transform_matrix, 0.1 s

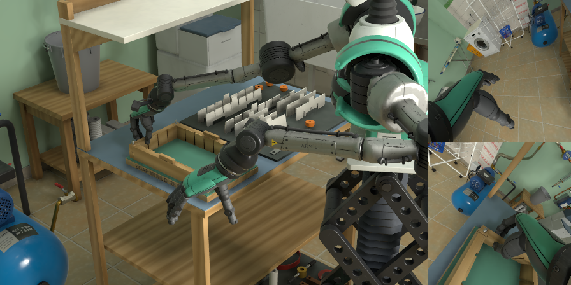R 694 -214 871, -1 0 -100, 86 -51 -1, 14, tips 14 32 124, 23 61 126, 6 62 125, -10 43 56, -22 42 51. L 336 449 1069, 0 0 -100, -100 0 0, 96, tips 15 12 123, 21 -106 124, 4 -106 125, -13 -107 122, -28 -104 102. Base. Camera 47 1548 1833, 21 -86 -47, -98 -22 -3
right matrix: 0.506 0.863 -0.012 0.694 0.863 -0.506 0.002 -0.214 -0.005 -0.012 -1.000 0.871; gripper: 0.014; thumb: 0.014 0.032 0.124; index: 0.023 0.061 0.126; middle: 0.006 0.062 0.125; ring: -0.010 0.043 0.056; little: -0.022 0.042 0.051
left matrix: 0.000 -1.000 0.004 0.336 -1.000 0.000 -0.002 0.449 0.002 -0.004 -1.000 1.069; gripper: 0.096; thumb: 0.015 0.012 0.123; index: 0.021 -0.106 0.124; middle: 0.004 -0.106 0.125; ring: -0.013 -0.107 0.122; little: -0.028 -0.104 0.102
base: 0.000 0.000 0.000

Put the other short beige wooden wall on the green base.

right matrix: 0.505 0.863 -0.013 0.694 0.863 -0.505 0.002 -0.214 -0.005 -0.012 -1.000 0.870; gripper: 0.000; thumb: 0.015 0.044 0.121; index: 0.023 0.054 0.123; middle: 0.006 0.056 0.123; ring: -0.011 0.042 0.056
left matrix: 0.000 -1.000 0.003 0.336 -1.000 0.000 -0.001 0.449 0.001 -0.003 -1.000 1.069
